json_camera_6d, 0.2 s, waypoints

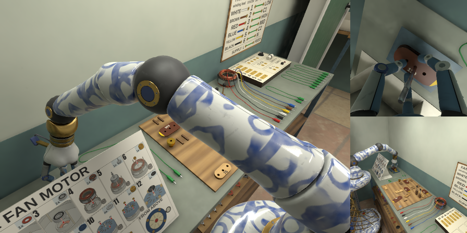R -354 198 619, -26 86 43, 66 -17 73, 36, tips 0 -14 147, 29 15 150, -30 14 149. Base. Camera 632, 0 -76 -65
{"arm": {"position": [-0.354, 0.198, 0.619], "rotation": [-0.704, -0.475, 0.528, 0.662, -0.170, 0.730], "gripper": 0.036, "thumb": [0.000, -0.014, 0.147], "index": [0.029, 0.015, 0.150], "middle": [-0.030, 0.014, 0.149]}, "base": [0.000, 0.000, 0.000]}

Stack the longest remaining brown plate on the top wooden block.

{"arm": {"position": [-0.354, 0.198, 0.619], "rotation": [-0.704, -0.475, 0.528, 0.662, -0.170, 0.730], "gripper": 0.045, "thumb": [0.000, 0.002, 0.140], "index": [0.040, 0.021, 0.150], "middle": [-0.041, 0.020, 0.149]}, "base": [0.000, 0.000, 0.000]}
